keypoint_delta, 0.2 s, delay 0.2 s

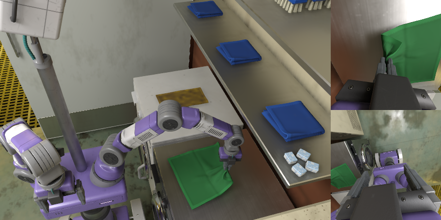R -300 789 410, 0 100 0, -97 0 -25, 94. L 284 1143 776, 0 100 0, -100 0 -2, 7. Camera 2091, 0 70 71, 100 0 0

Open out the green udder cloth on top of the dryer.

R500500500 L534537492496501493503501508
